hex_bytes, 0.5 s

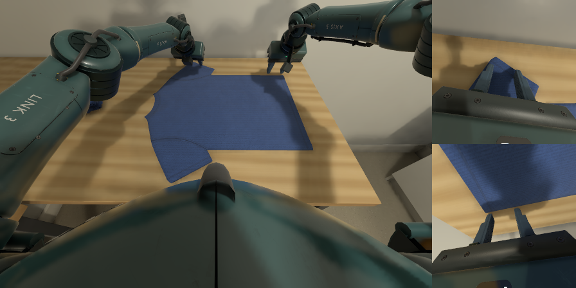R 232 350 605, 0 90 44, -100 0 0, 42. L -89 354 674, 10 75 65, 99 0 -16, 42. Base. Head 0 54. Camera 382, 0 81 58, 100 0 0

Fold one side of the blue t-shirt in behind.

8188198438008008009E67D27F98398008008009E8800800800800800
